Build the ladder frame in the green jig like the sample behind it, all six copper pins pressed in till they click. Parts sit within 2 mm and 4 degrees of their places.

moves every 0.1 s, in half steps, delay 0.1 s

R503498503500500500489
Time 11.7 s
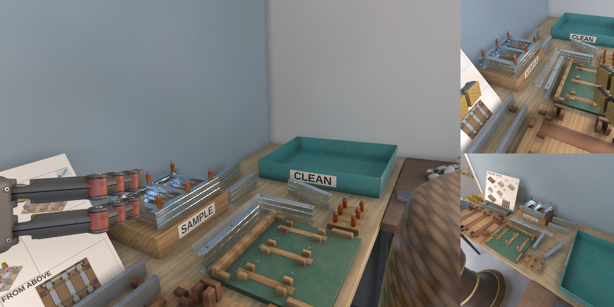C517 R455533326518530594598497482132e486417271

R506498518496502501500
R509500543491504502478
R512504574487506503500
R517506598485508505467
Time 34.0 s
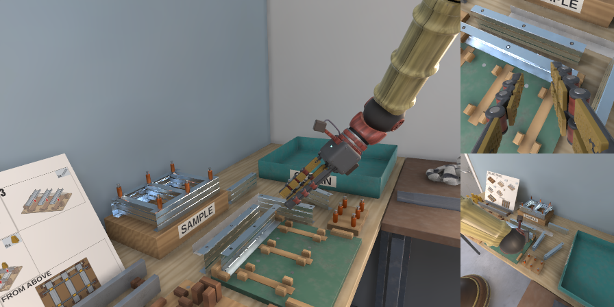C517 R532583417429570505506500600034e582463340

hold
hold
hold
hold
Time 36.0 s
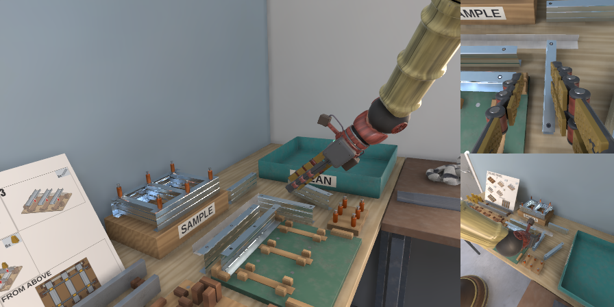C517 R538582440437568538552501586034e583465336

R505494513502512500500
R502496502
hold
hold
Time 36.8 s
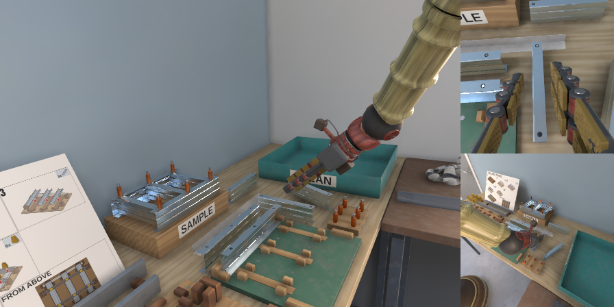C517 R536587444439567542556500583034e582468337

R488536508
R491528504
R491524502502502500500
R493520503
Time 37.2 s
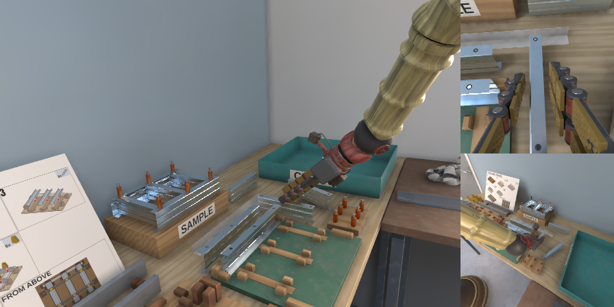C517 R533595446439567542556500583030e580477340

R496512499
hold
R501496496
hold
R501496496500500500470
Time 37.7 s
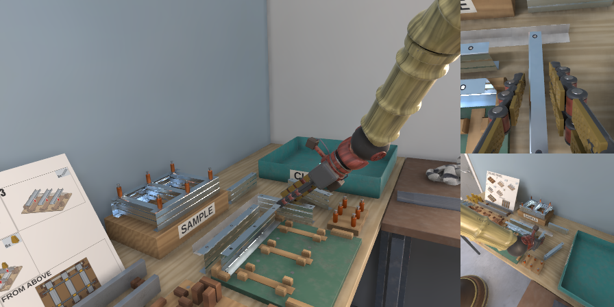C517 R532598446439567542557500583030e579479341

hold
hold
hold
hold
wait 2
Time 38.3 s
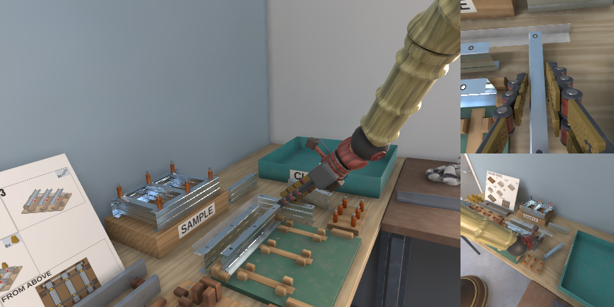C517 R532598446439567542556500583019e579479341

hold
hold
hold
R502492498
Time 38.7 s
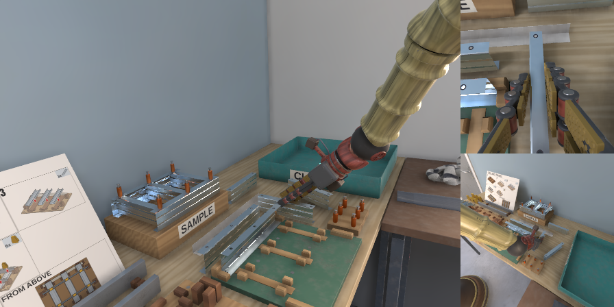C517 R532598446439567542556500583018e579479341

R502474498
R503450497
R504432493
R509428486
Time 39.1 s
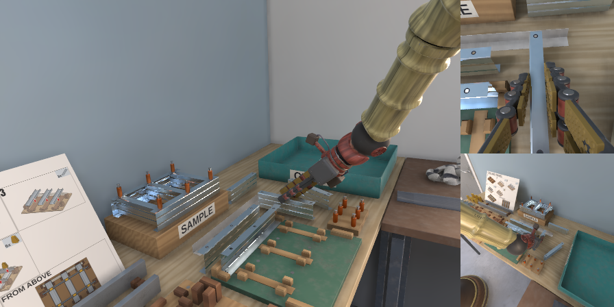C517 R532593447439567542557500582018e580476339

R526438467500498500500
R545454445
R560470427
R561480420
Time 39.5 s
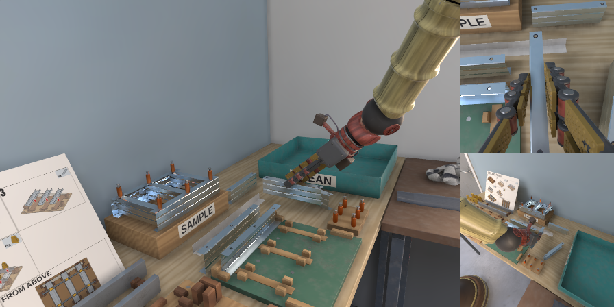C517 R537581440439567542556499583018e583462334

R554488414
R544498414498498500500
R519520424498496500500
R493542439
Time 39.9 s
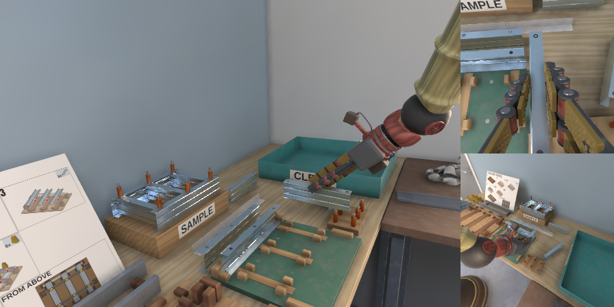C517 R549579423439567542556499583018e589451327

R479546458
R479536477
R490516490
R499502494
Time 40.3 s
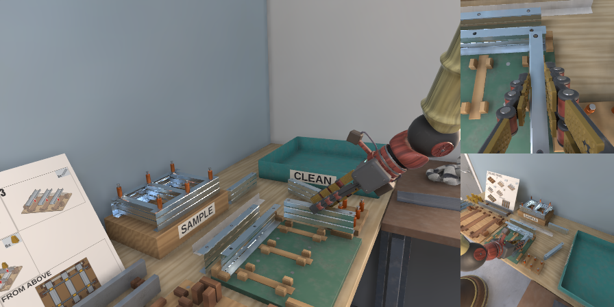C517 R545588414438567541555500584018e587455327

hold
hold
R490504500502500500500
R479514503
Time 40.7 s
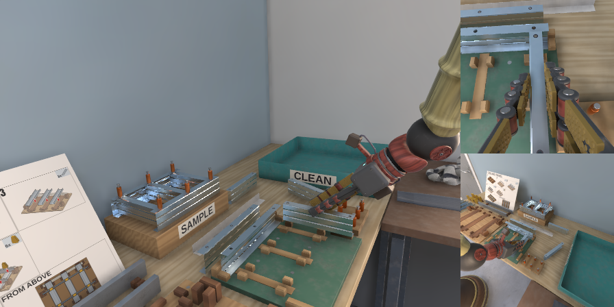C517 R546588414438567541555500584018e588454327

R481518504
R491516502502500500500
R500514498
R503514497
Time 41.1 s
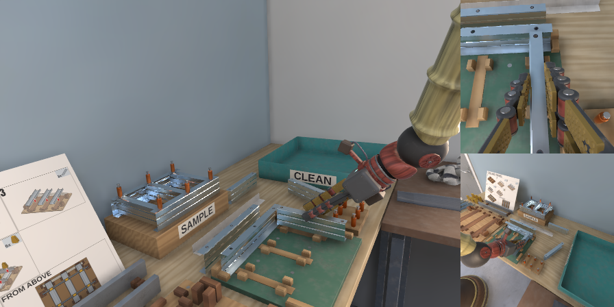C517 R542593415438567541555499584018e585459330

R501506496
hold
hold
hold
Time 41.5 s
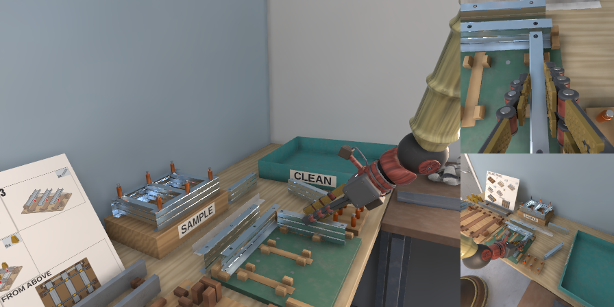C517 R542594415438566542555499584018e585460330

hold
R498498500
R493498503
R491498504
R491498504
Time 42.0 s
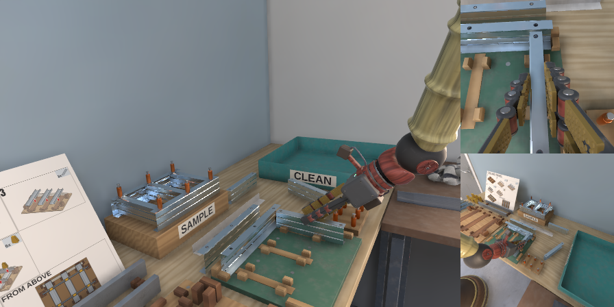C517 R541594416438566542555499584018e585460330

R491498504
R491498504
R491498504
R491498504
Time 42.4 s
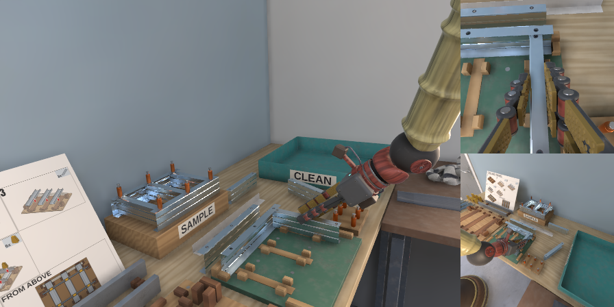C517 R539594417438566542555499584018e584461331

R491498504
R491498502
R494498501
hold
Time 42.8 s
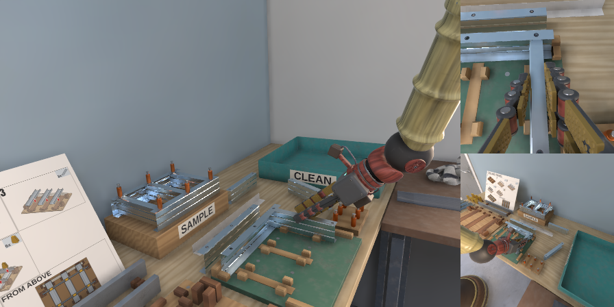C517 R537594418438566542555499584018e583461331

hold
R500496498
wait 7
R501496496500500500512
hold
hold
hold
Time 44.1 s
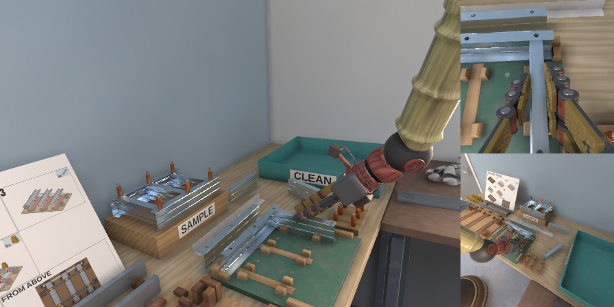C517 R537594418438566542555499584018e582461331

hold
hold
R502496498500500500504
R507480495
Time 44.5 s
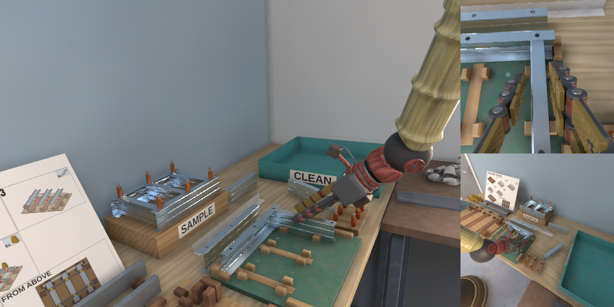C517 R537594418438567541555499584033e582461331

R514458493
R525448516500506500500
R533458553500516500500
R538472585498522500500
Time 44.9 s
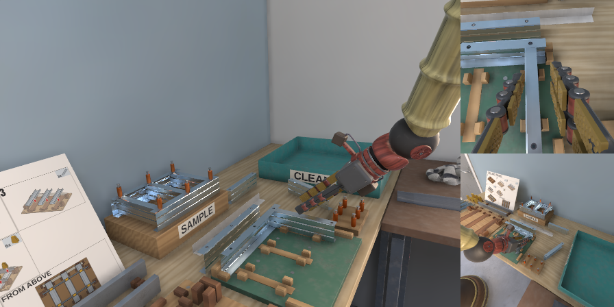C517 R542586423440566545559499581034e584456329

R539482599498524500500
R538482603500524500500
R537482597500526500500
R536482592500526500500
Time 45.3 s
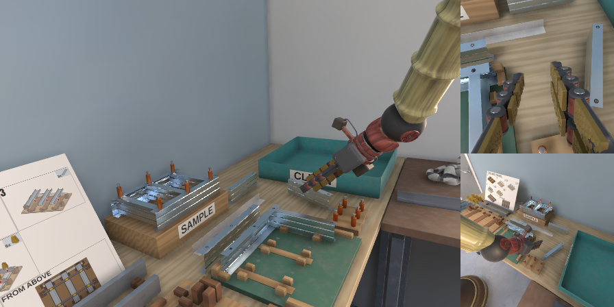C517 R549584442448567552571500571034e585460332

R533482588500524498500
R530486577502520498500
R524488559502516500500
R515492534502512500500
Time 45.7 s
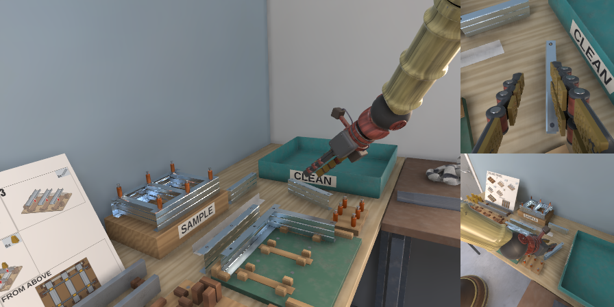C517 R555581460457568559581500559034e585467336

R508492512
hold
R501496494500500500500
hold
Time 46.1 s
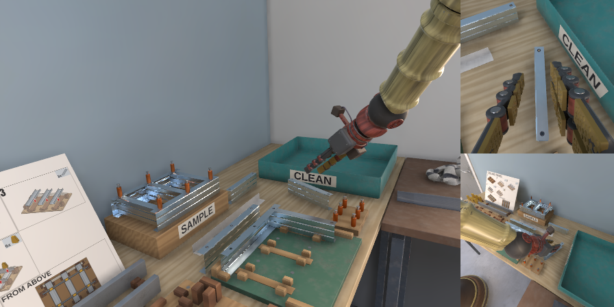C517 R556580463459567561583500556034e585469337

hold
hold
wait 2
R501496494
hold
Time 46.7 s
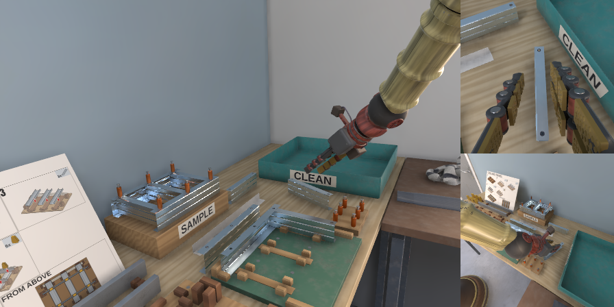C517 R556581463459568561583500556034e585469337

hold
R501498496
R500514502
R498534508500500500497
R497546512
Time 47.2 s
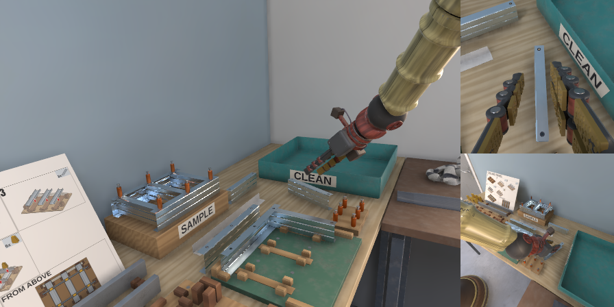C517 R556583464459568561583500556034e585471338

R497544514
R496538509
R494530507
R495524505
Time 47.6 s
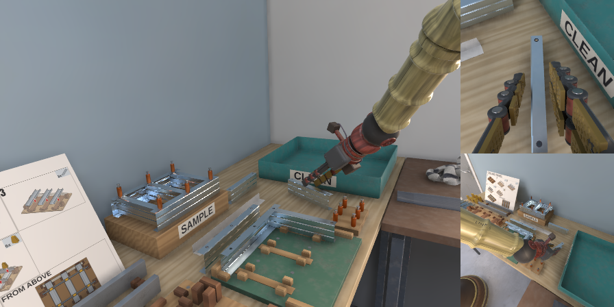C517 R555594467459568561583500556031e584482342

R497520505
R498512502
hold
hold
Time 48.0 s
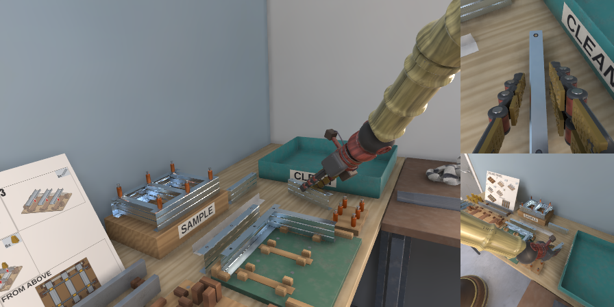C517 R554598469459568561583500556031e584486343

hold
R503496495500500500469
hold
hold
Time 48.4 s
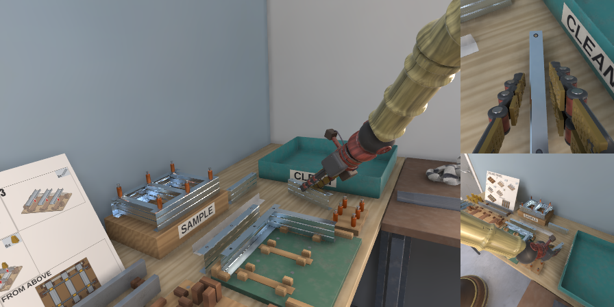C517 R554597469459568561583500556031e584486343

R501496496
hold
hold
hold
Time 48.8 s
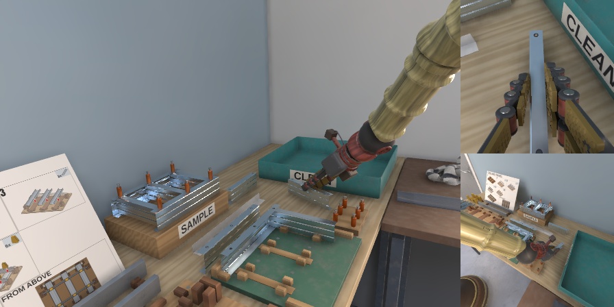C517 R554597469459568561583500556019e584486343

hold
R501492496
R501472496
R501448496
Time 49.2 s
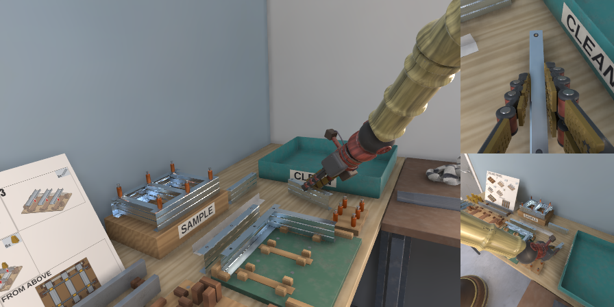C517 R554597469459568561583500556018e584486343

R501428494
R499426487500498500500
R491432465500494500500
R484446437500488500500
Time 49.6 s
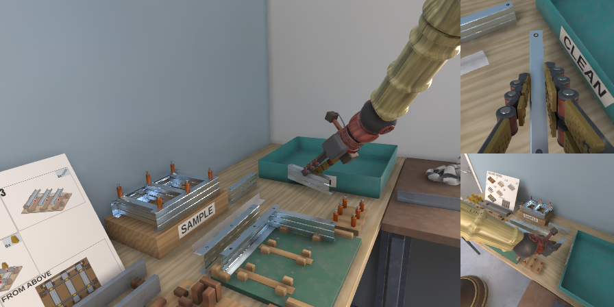C517 R554583467459568561583500556018e584476340

R477462413500484500500
R476478400500480500500
R479488395500482502500
R483492394500484502500
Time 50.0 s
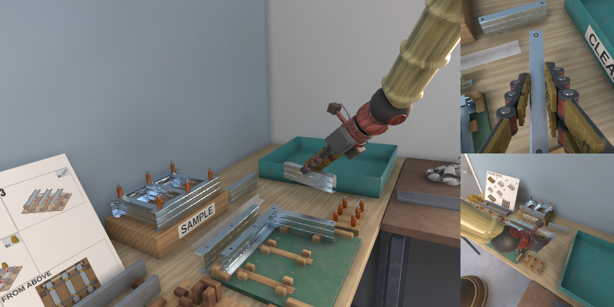C517 R548576447451567556575499566018e584458331

R488494393498486500500
R492494391498488500500
R496496392498490502500
R498500393500490502500
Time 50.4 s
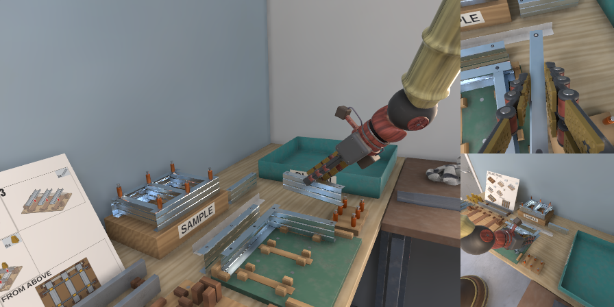C517 R546576427448567552570499571018e584450324

R493506396500490500500
R487512403498490500500
R475518412498488500500
R467526421500488500500
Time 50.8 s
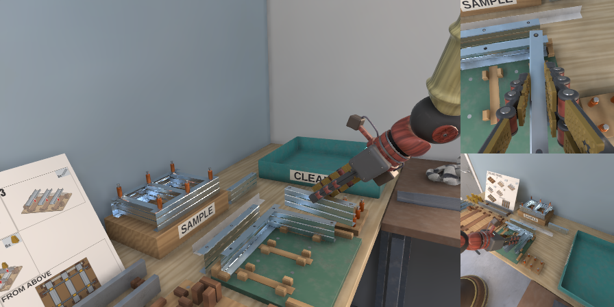C517 R544577406444568548565500576018e584443317

R457534435500486500500
R452536450500486502500
R457532464498488502500
R467524474500490500500
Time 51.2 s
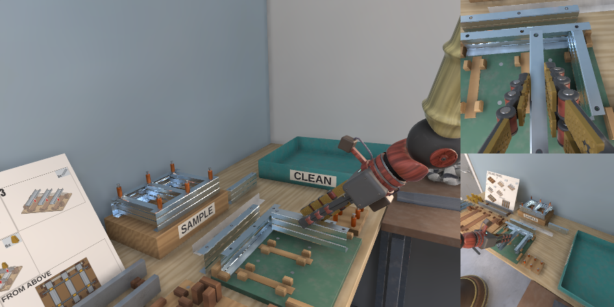C517 R535585394440568543558500582018e581445316

R483510486
hold
hold
hold
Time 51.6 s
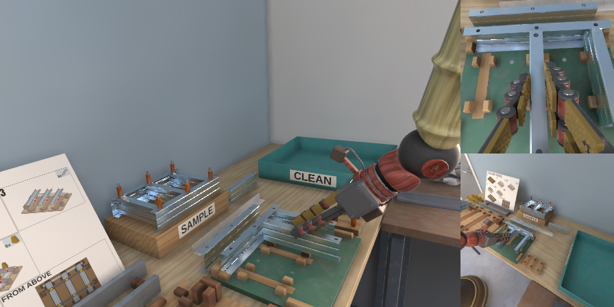C517 R531588392438568541555499584018e578447317

hold
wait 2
R502496500
hold
hold
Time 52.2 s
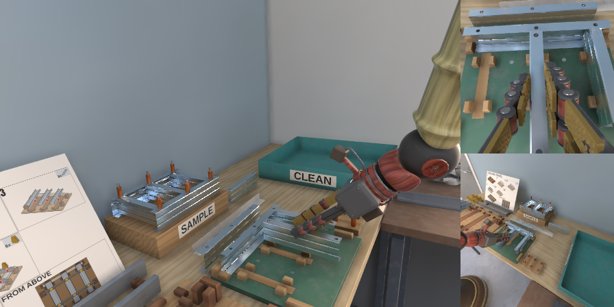C517 R531588392439568541555500584018e578448317

R501496496
hold
R496502501
R486512507
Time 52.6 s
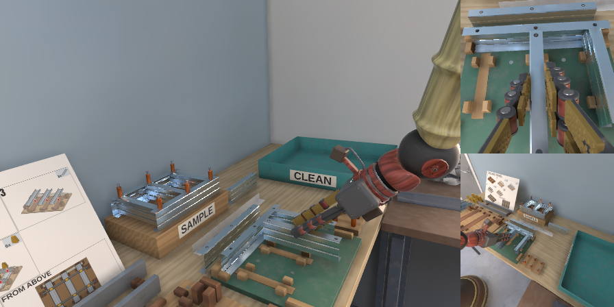C517 R531588392439568541555499584018e578448318

R482518508500498500500
R488518506
R496516501
R500514498
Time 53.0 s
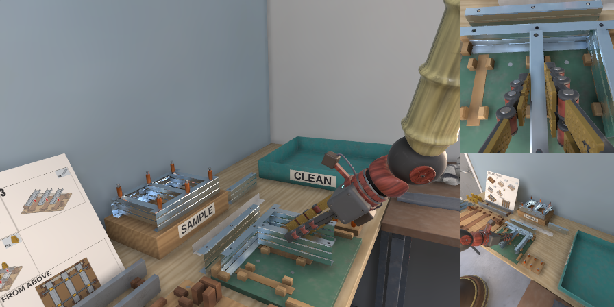C517 R528592394438568540554500584018e576451320

R501510496
hold
hold
R500500498
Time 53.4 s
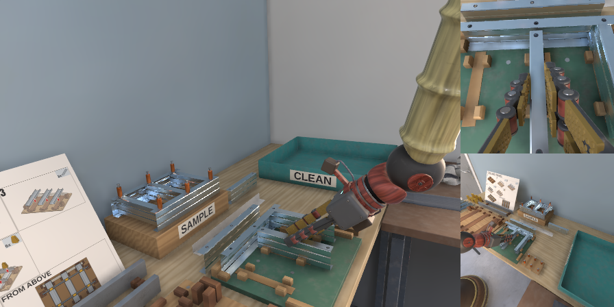C517 R528594394438567540554499584018e576454321

R496500501
R491500504
R489500504
R491500504
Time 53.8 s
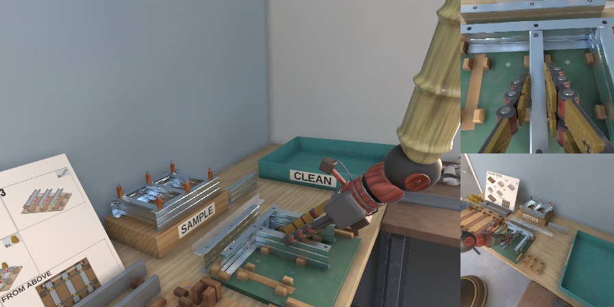C517 R526594395438567540554500584018e575454321

R491500502
R491500502
R491500504
R491500504
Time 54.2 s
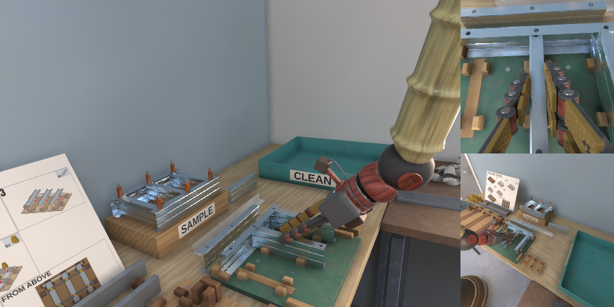C517 R525594396438567540554500584018e574455322

R491500504
R494500501
R496500499
hold
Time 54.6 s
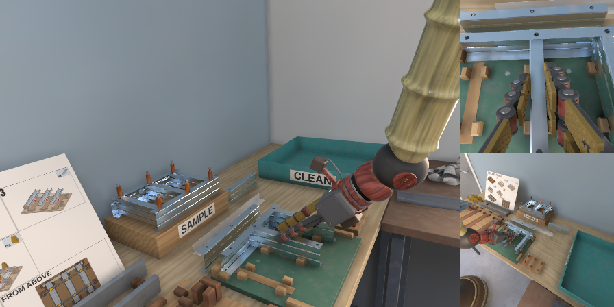C517 R523594397438567540554500584018e573455322

hold
R500496498
hold
hold
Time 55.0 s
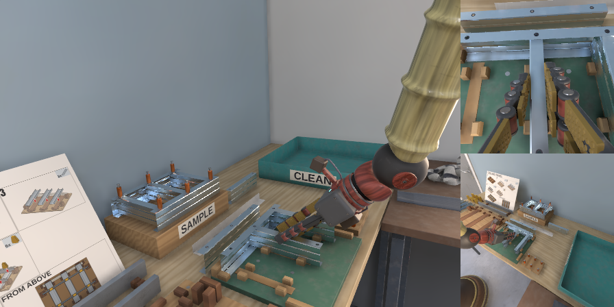C517 R523594397438568540554500584018e573455322

hold
R503496497
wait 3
R500496498500500500512
hold
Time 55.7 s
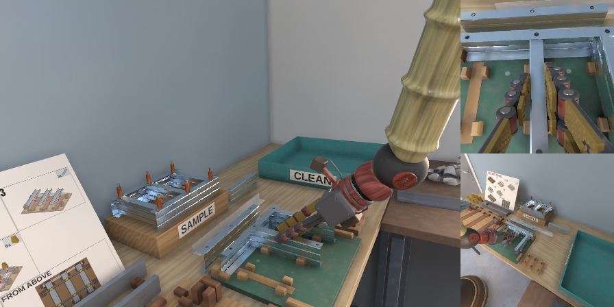C517 R523594397438568540554500584018e573455322

hold
hold
R503496497
hold
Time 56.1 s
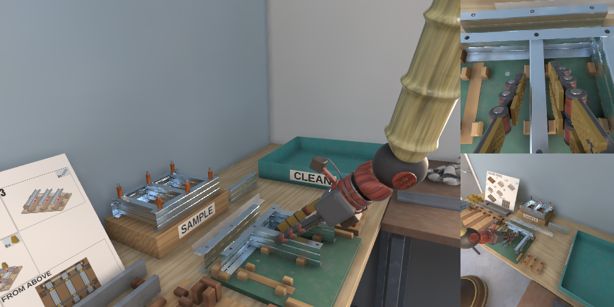C517 R523594397438568540554500584030e573455322

R503490497500500500504
R508472494500502500500
R512456491498508498500
R515458489494518492500
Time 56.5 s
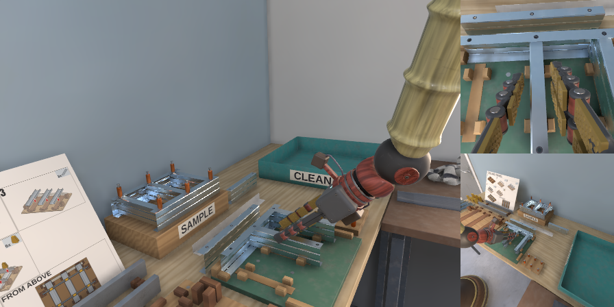C517 R525590397440568541556500583034e574450319

R510470490491528488500
R508484494487534487500
R505492495487534487500
R507496497487534487500
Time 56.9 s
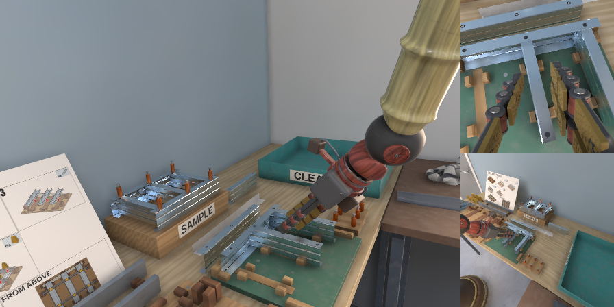C517 R526586395454576546571500570034e570444313

R507494497486534489500
R507492495484534490500
R505492495484534490500
R505494495486532491500
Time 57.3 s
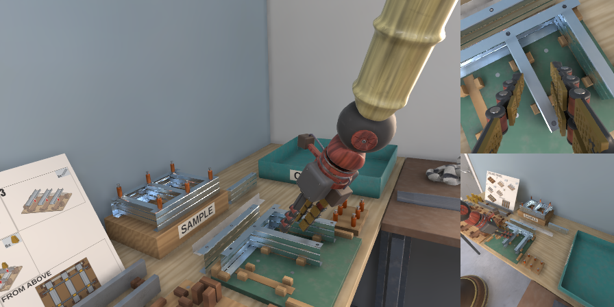C517 R528585395472584547587501550034e564440309

R505494497485530493500
R504492499489524495500
R505498497491518496500
hold
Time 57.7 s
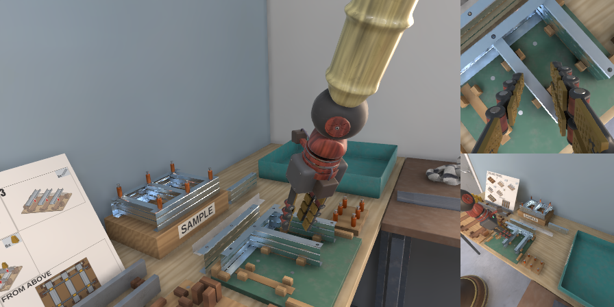C517 R528585396487589543595500530034e558436311

R501496494498502500500
hold
hold
hold
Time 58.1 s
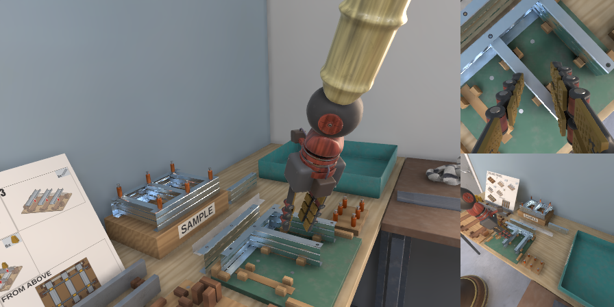C517 R529585395487590542596500529034e557435311

B501496500
B503487500
B505477500
B507467500
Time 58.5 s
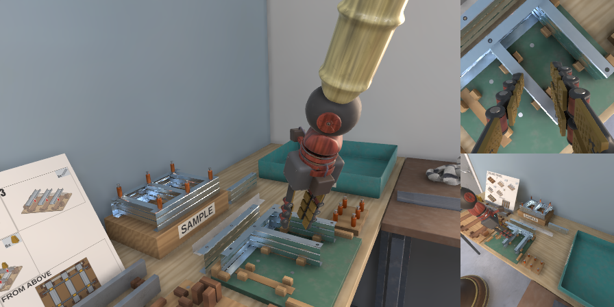C517 R528584400487590543596500529034e557436317

B509458500
B511450500
B512444500
B513441500
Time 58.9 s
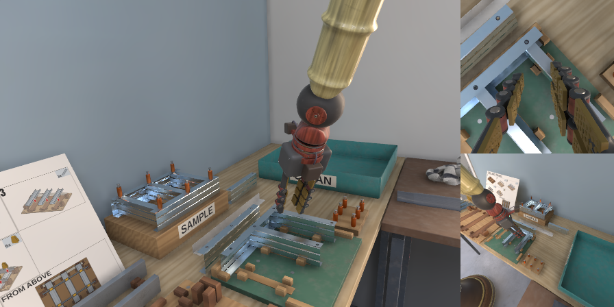C517 R529585418487590542596500529034e557436332

B513439499
B513439499
B513441500
B513445500
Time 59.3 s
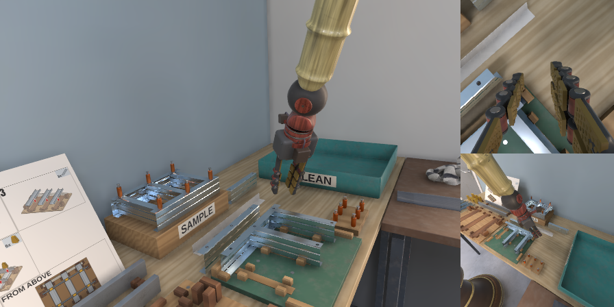C517 R529585448487590542596500529034e558435364

B511450500
B509458500
B507467500
B505477500
